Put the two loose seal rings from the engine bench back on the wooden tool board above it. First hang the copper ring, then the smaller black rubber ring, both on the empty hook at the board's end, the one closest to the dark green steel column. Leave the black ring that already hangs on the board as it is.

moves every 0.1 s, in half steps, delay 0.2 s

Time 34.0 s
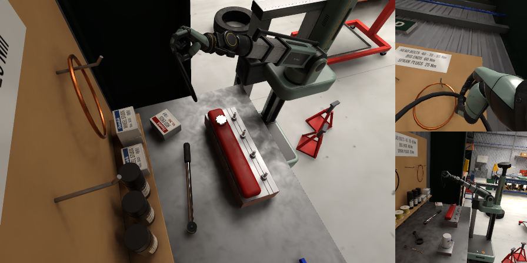C557 R486614400427523436462408511000t518536606i519555608m507545563r490543556e554640444

R426404420474508508500
R428404421476508509500
R430410426480506508500
R437416432485504508500
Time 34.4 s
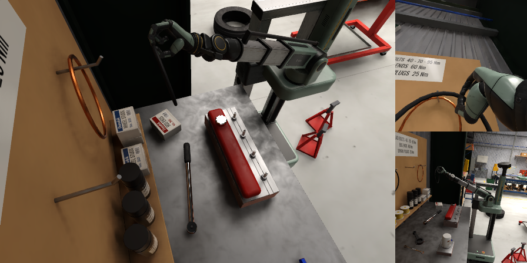C557 R473598387423509437467410527000t518536606i519555608m507545563r490543556e541631427

R446430441487502506500
R457442454
R474462470495502503500
hold
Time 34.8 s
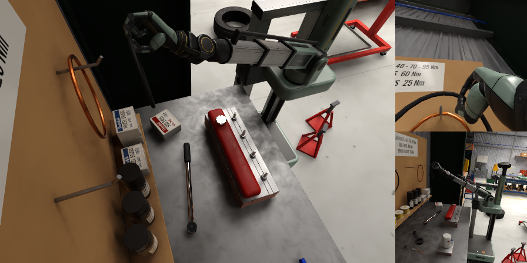C557 R463585376421501439471411536000t518536606i519555608m507545563r490543556e529622413

hold
R503498497
hold
hold
hold
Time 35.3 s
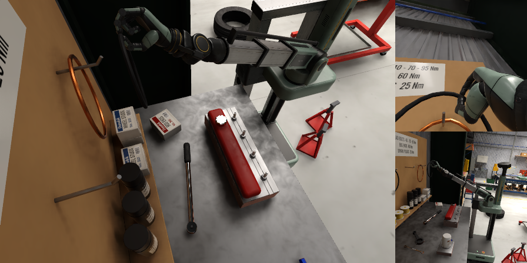C557 R460581373420499439472411537000t518536606i519555608m507545563r490543556e525618409

hold
hold
R504496499
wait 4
R484500490501500503500
R467500485503502503500
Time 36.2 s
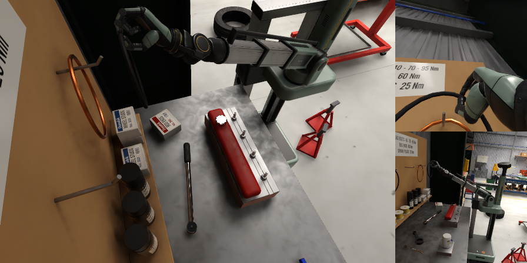C557 R460581374420499439472411537000t518536606i519555608m507545563r490543556e525618409

R444500479506502506500
R434498476506504506500
R428498476506504506500
R427500473504502506500
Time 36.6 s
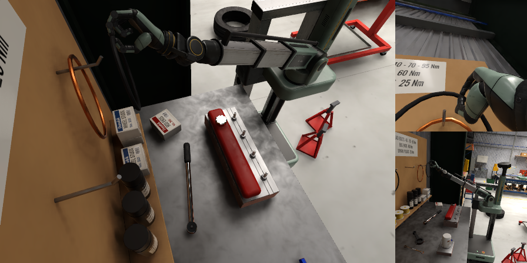C557 R454581371420499440475410536000t518536606i519555608m507545563r490543556e521618407

R432510475
R446522479
R465532486499500502500
R482538492
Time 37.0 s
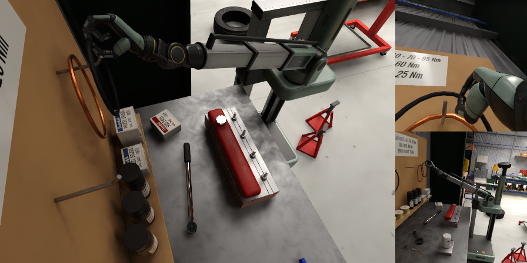C557 R442582367419498441478409534000t518536606i519555608m507545563r490543556e508619403

R495536496
R501528498
R503518499
hold
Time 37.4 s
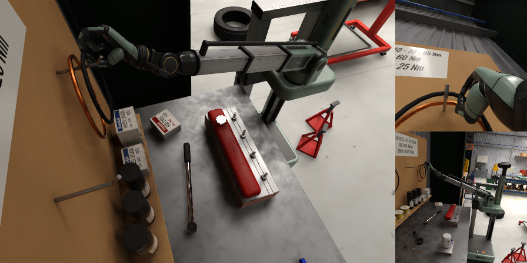C557 R438588366419497441478408534000t518536606i519555608m507545563r490543556e503624401

hold
hold
R504500499t501515491i503485490
Rt500505497i501494497
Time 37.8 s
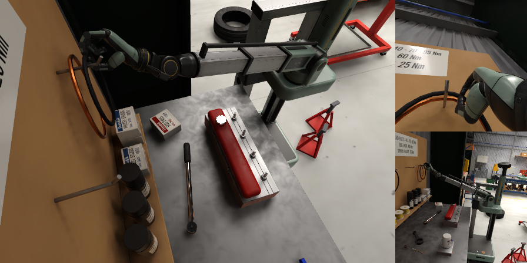C557 R438590366419497441478409534000t518536606i519555608m507545563r490543556e503627401

Rt500499500i500500501
R503500497i500501500
Rt500499500
Ri500501499
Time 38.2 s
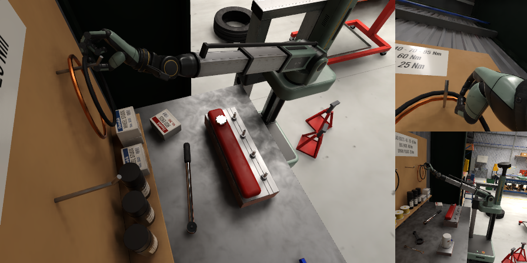C557 R438591366419497441478409534000t519535607i519555609m507545563r490543556e504627401

Rt500497500i500503500
R506498500t500493500i499508499m500499503r500499503
R519498506t499491500i498511499m500499506r500499505
R535498516t498491500i498511499m500500507r500499506
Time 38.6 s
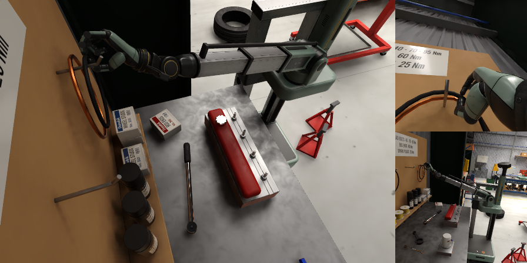C557 R438591366419497441478409534004t519533606i519558608m507545563r490542556e504627401

R557498526t498490500i499510500m500500506r500499506
R575498534t498490501i499510500m499500505r500499505
R593500542t498489506i498510504m499500504
R607502551t499489511i499510509r500500502
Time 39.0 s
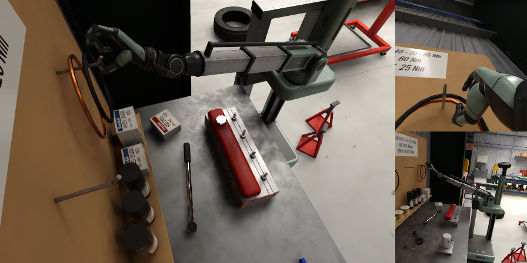C557 R444591369419497441478409534023t517520607i517572607m507544571r490541563e508627403

R616506556t499490513i499511513
R618512557t500490511i500510513
R608516549t502491507i500510508
R593520542t503489503i500506504
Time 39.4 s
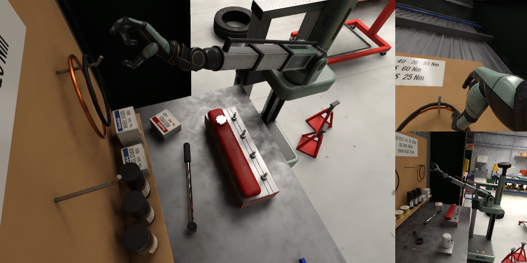C557 R461592378419497441478409534044t515507620i515587620m506544574r490540566e523628412

R575518534t502491501i500509501
R559514526t499491499i500510499
R539508515t498493498i501508498
Rt498495499i500504499
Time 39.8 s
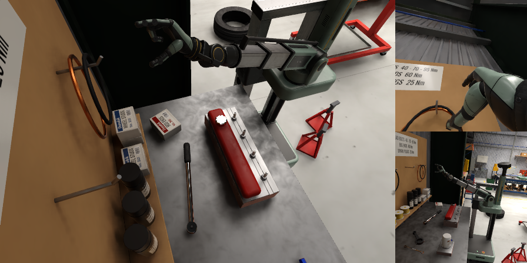C557 R475595385419497441478409534063t517494624i515600625m506544574r490541566e539632420

hold
hold
hold
hold
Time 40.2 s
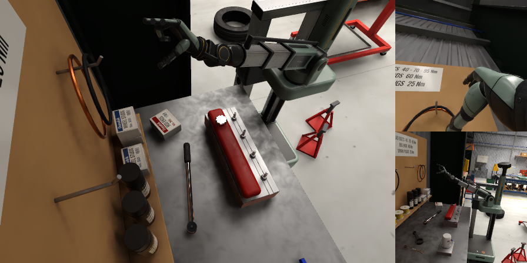C557 R479596387419497441478409534072t515488623i515605624m506544574r490541566e543633422

hold
hold
hold
hold
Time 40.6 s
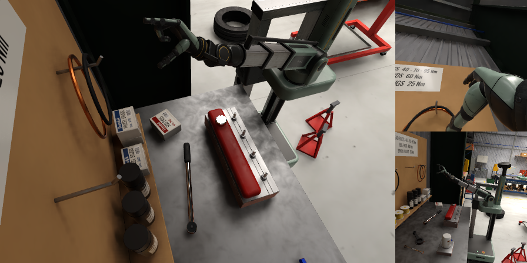C557 R479596387419497441478409534072t515488623i515605624m506544574r490541566e543633422

hold
hold
hold
hold
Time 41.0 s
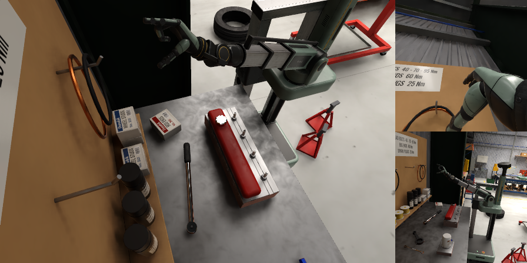C557 R479596387419497441478409534072t515488623i515605624m506544574r490541566e543633422

done
